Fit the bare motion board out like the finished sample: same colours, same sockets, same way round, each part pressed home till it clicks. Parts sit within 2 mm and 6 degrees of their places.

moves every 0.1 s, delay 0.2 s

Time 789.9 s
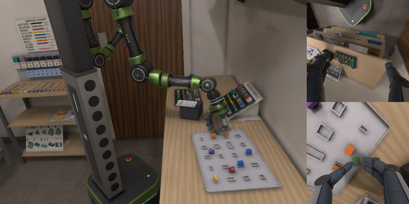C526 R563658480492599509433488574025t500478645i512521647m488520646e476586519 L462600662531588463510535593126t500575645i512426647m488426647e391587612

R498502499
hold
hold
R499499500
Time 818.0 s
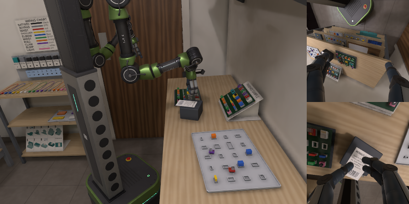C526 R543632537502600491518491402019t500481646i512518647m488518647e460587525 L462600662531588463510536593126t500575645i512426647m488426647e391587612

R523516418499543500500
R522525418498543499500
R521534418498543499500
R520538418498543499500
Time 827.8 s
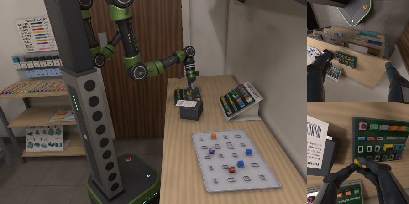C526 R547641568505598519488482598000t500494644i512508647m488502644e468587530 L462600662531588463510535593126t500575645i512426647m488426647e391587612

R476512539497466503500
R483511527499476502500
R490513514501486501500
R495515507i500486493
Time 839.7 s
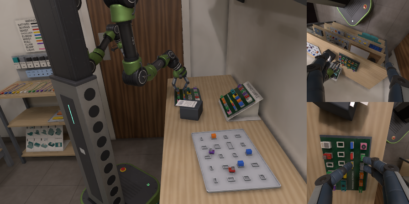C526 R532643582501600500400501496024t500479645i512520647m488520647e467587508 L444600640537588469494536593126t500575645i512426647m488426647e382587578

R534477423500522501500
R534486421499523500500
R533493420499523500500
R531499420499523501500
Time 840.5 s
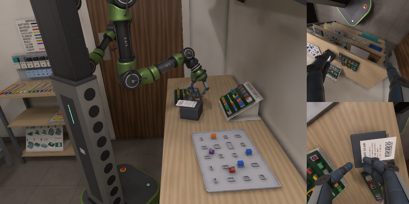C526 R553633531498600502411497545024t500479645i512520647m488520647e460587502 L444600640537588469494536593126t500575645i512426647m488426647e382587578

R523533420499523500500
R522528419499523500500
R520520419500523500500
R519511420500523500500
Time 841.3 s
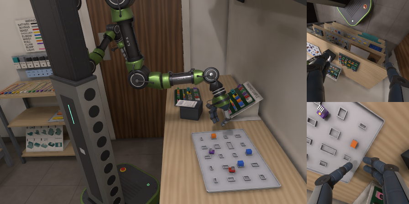C526 R568647476498600505448495585024t500479645i512520647m488520647e475587503 L444600640537588469494535593126t500575645i512426647m488426647e382587578

R510501420500523500500
R508501422500522500500
R507501426500521500500
R505500437500518500500
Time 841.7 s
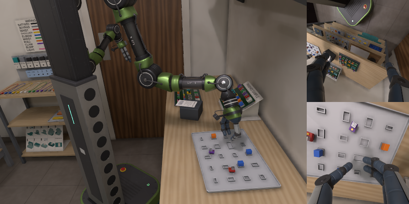C526 R572648448499600505473494596024t500479645i512520647m488520647e489584495 L444600639537588469494535593126t500575645i512426647m488426647e382587578

R503500450499514500500
R501499468499509500500
R500499483499505500500
R499499493
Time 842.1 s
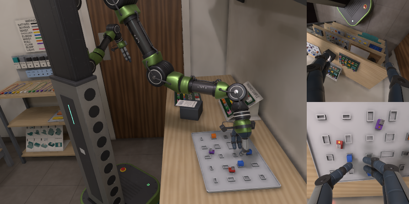C526 R574649425500600507496493600024t500479645i512520647m488520647e501578483 L444600639537588469494535593126t500575645i512426647m488426647e383587578

hold
hold
hold
hold
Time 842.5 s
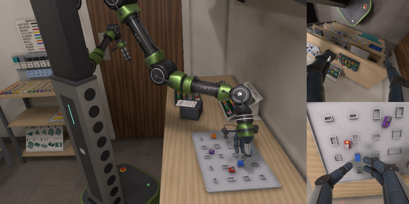C526 R575649420500600506500494600024t500479645i512520647m488520647e503576480 L444600640537588469494535593126t500575645i512426647m488426647e383587578

hold
R498498501
hold
hold
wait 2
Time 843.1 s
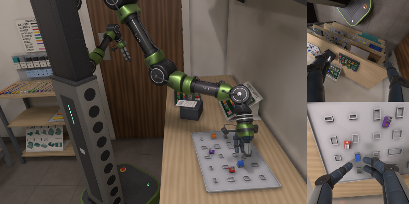C526 R574648421500600506500494600024t500479645i512520647m488520647e503576480 L444600639537588469494535593126t500575645i512426647m488426647e383587578

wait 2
R499505501
R499512502
R499517502
R500518501
R499517500
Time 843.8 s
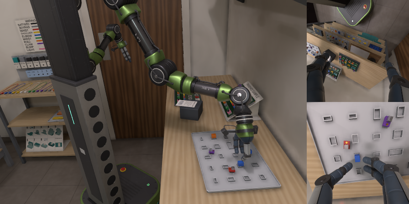C526 R574650421500600506500494600024t500479645i512520647m488520647e503576480 L444600639537588469494535593126t500575645i512426647m488426647e383587578

R499517500
R498513500
R499508500
R499503500
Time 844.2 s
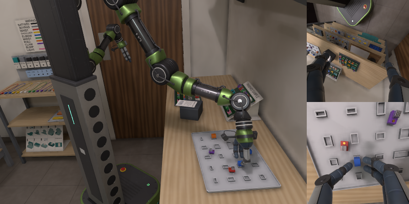C526 R575657421500600506500494600024t500479645i512520647m488520647e505575479 L444600639537588469494535593126t500575645i512426647m488426647e383587578

hold
hold
hold
Rt500504500i500495500m500495500
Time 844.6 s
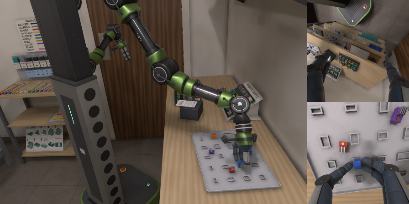C526 R575659421500600506500494600024t500479645i512520647m488520647e505575479 L444600639537588469494535593126t500575645i512426647m488426647e383587578

hold
Rt500504500i500495500m500495500
Rt500504500i500496500m500496500
Rt500503499i500498499m500497499
Rt500506498i500495498m500495498
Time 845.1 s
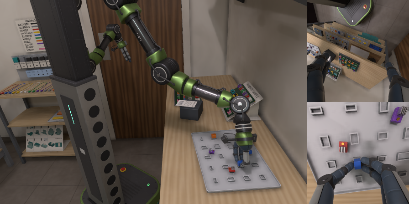C526 R575659421500600506500494600016t500483645i512515647m488515647e505575479 L444600639537588469494535593126t500575645i512426647m488426647e383587578

Rt500510496i500492497m500492497
Rm500492497
hold
Rm500492497
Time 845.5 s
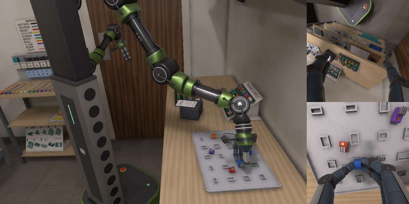C526 R575659421500600506500494600012t500485645i512514646m488514646e505575479 L444600639537588469494535593126t500575645i512426647m488426647e383587578

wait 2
R498492500
R498479500
R498472503500502500500
R497474509500506500500
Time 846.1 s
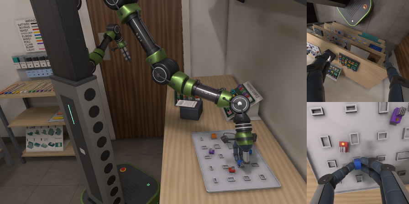C526 R575658421500600506500494600011t500485645i512513646m488513646e505575479 L444600639537588469494535593126t500575645i512426647m488426647e383587578

R494484522500513500500
R491492536500522500500
R488498553501532500500
R485499565501540500500
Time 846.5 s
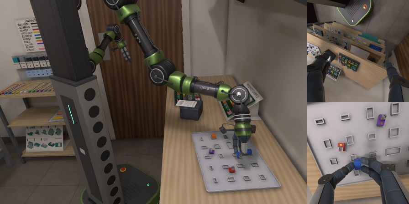C526 R574650426501600505509495599011t500485645i512513646m488513646e502577482 L444600639537588469494535593126t500575645i512426647m488426647e383587578

R483499573501544498500
R481499577501544495500
R481499578502543489500
R480500579504542485500
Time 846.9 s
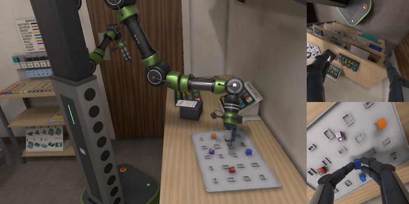C526 R570650448505600504553493584011t500485645i512513646m488513646e497581491 L444600640537588469494535593126t500575645i512426647m488426647e383587578

R479499579507543480500
R479497579511546477500
R479489579516550477500
R480478579521555480500
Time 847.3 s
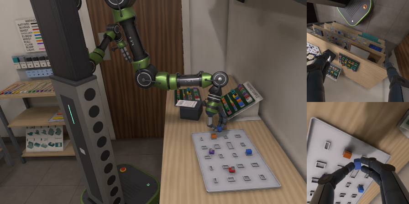C526 R564650476526597500585477547011t500485645i512513646m488513646e483586500 L444600639537588469494535593126t500575645i512426647m488426647e383587578

R481469579525559487500
R482464579528560497500
R483468579528557508500
R485477579524551519500
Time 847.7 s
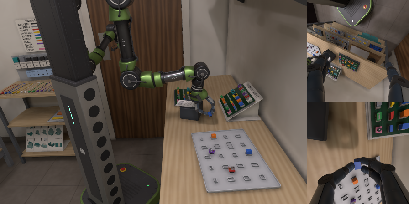C526 R559642503546588495586454479011t500485645i512513646m488513646e463587504 L444600640537588469494535593126t500575645i512426647m488426647e383587578

R485486579518545525500
R486493580512540526500
R485498580507539522500
R484502580503539517500
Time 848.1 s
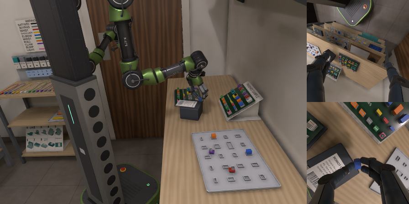C526 R553635530525597495562481424011t500485645i512513646m488513646e465587504 L444600640537588469494535593126t500575645i512426647m488426647e383587578

R484509577501539511500
R484519571501538506500
R487528559502534502500
R490533544502526500500
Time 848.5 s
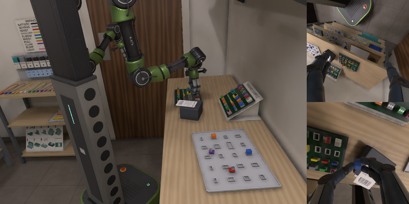C526 R548637557502600491523491403011t500485645i512513646m488513646e473587508 L444600640537588469494535593126t500575645i512426647m488426647e382587578

R494533527502517499500
R497531514502509499500
R499523505
R500513501
